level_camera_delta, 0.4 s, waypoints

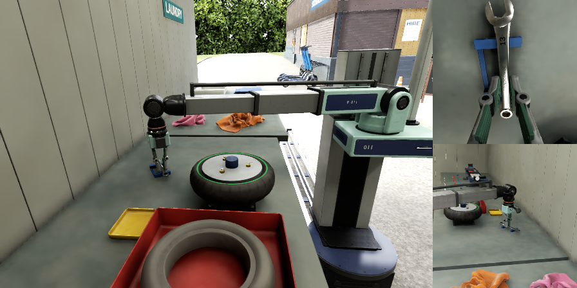R -217 402 832, 0 100 0, 91 0 41, 12. Base. Camera 429, -1 36 93, 100 3 0

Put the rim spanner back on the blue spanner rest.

R500501500500500500518 B500500499
